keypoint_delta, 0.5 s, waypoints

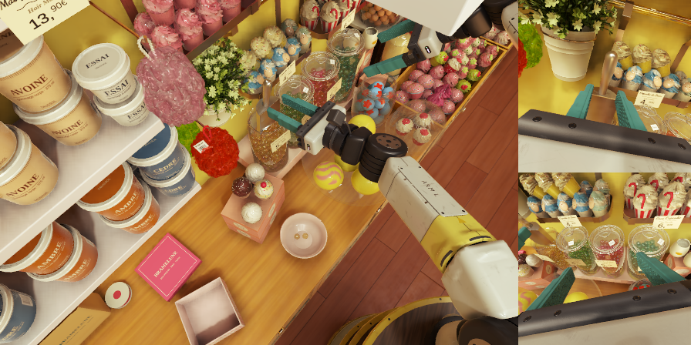R 230 576 609, -68 67 31, 41 0 91, 110. L -7 594 480, -73 17 67, 68 1 74, 40. Camera 934, -8 88 46, 100 9 0

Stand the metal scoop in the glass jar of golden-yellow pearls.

R500500500 L547471457499500500499501500
